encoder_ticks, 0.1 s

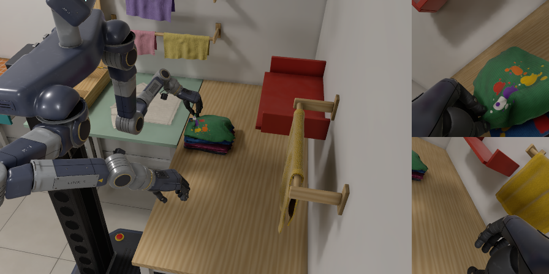R joints 92 103 -107 132 93 -23 -5, 358 -211 1113, 11 10 -99, 76 63 14, 30, tips 15 24 124, 21 69 125, 4 69 125, -13 70 122, -28 72 109. L joints 74 3 5 90 50 -83 -81, 298 483 899, 25 0 -97, -97 0 -25, 0, tips 15 -38 125, 21 -53 126, 2 -46 125, -13 -47 121, -27 -49 109. Torso joints 718. Base. Camera 591 -945 1982, -13 75 -64, 99 17 0
3099,3218,827,3546,3103,1781,1987,30,15,24,124,21,69,125,4,69,125,-13,70,122,-28,72,109,2887,2079,2110,3073,2619,1100,1124,0,15,-38,125,21,-53,126,2,-46,125,-13,-47,121,-27,-49,109,718,0,0,2048

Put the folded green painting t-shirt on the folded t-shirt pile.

3098,3218,827,3546,3103,1781,1987,30,15,25,124,21,69,126,4,70,125,-13,70,122,-28,72,109,2908,2071,2133,3052,2677,1090,1069,0,20,-74,106,19,-31,116,5,-37,120,-13,-48,122,-27,-49,109,718,0,0,2048
